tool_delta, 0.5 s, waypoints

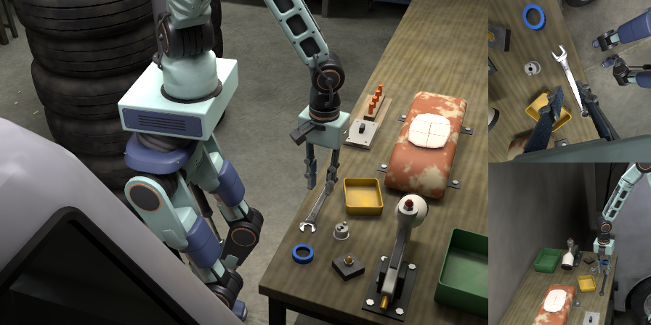R 143 822 987, 1 100 -1, -85 1 52, 31. Base. Camera 899, -2 61 79, 100 4 0

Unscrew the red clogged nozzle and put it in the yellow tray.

R524443398499500545500 B500500500
